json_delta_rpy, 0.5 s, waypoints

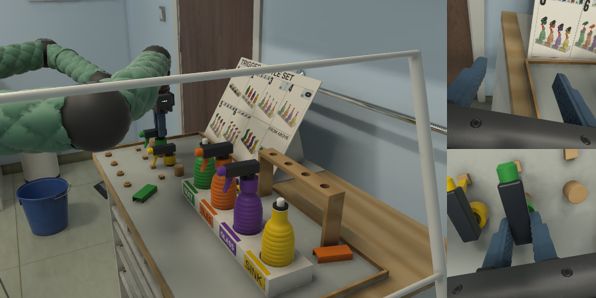R 701 186 89, 0 0 -100, -34 94 0, 21. L 709 374 112, 91 9 -41, 10 -99 1, 78. Base. Camera 752 -969 498, 11 92 -38, 99 -12 0

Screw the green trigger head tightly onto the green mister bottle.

{"right": {"position": {"x": 29.6, "y": -73.7, "z": 70.1}, "rotation": {"roll": 0.0, "pitch": 0.1, "yaw": 0.0}, "grip": 0.00}, "left": {"position": {"x": 0.0, "y": -0.1, "z": 0.0}}, "base": {"forward": 0.0, "left": 0.1, "turn_left": 0.0}}
